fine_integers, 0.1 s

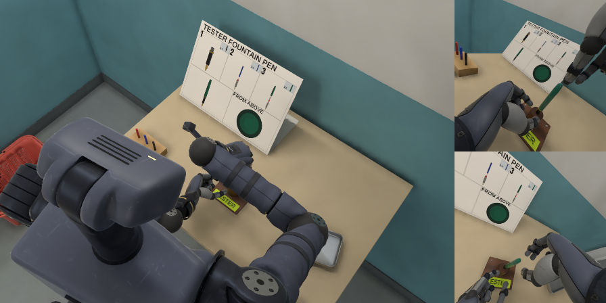R 481 1 197, 1 0 -100, 88 -47 1, 24, tips 15 27 125, 24 66 126, 6 66 125, -10 40 66, -22 39 59. L 455 31 85, 58 -64 -50, -74 -67 0, 14, tips 15 -27 124, 15 -67 125, 6 -44 74, -10 -40 66, -22 -39 60. Base. Camera -85 -262 1274, 47 24 -85, 45 -89 0
48080,133,19697,26898,16143,84,2433,1504,2703,12450,2366,6644,12559,597,6628,12542,-1032,3988,6599,-2158,3920,5943,45466,3126,8549,22091,-9810,12787,1381,1540,-2671,12424,1525,-6723,12538,630,-4381,7410,-991,-4028,6606,-2167,-3930,5971,0,0,0

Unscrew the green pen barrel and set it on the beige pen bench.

48293,251,19445,26940,16164,17,2451,1516,2699,12451,2362,6620,12551,595,6647,12549,-1042,3998,6581,-2090,3934,5996,45892,3025,8412,22099,-9809,12790,1354,1548,-2677,12425,1514,-6744,12497,623,-4376,7443,-996,-4018,6632,-2093,-3930,5953,-10,0,1
